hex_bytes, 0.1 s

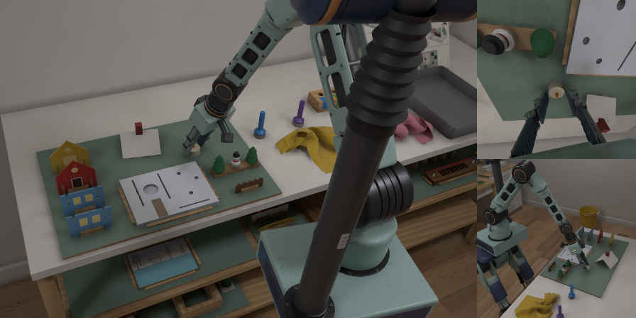R -51 839 1009, -29 91 30, -70 1 -72, 41. Base. Camera 884, 6 66 75, 100 -8 0

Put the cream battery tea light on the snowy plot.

800800800800800800C80800800800
